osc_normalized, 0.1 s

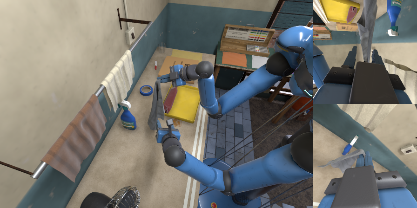R 603 -94 1307, 87 -7 -48, 33 -65 68, 6. L 543 76 1183, 36 -84 -40, 93 30 21, 48. Base. Camera 456 525 1845, 18 -64 -75, -97 -25 -1

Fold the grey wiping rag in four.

[0.001, 0.006, 0.004, -0.042, 0.020, 0.043, 1.00, -0.011, 0.021, -0.075, -0.013, 0.017, -0.006, -0.01, 0.000, 0.000, 0.000]
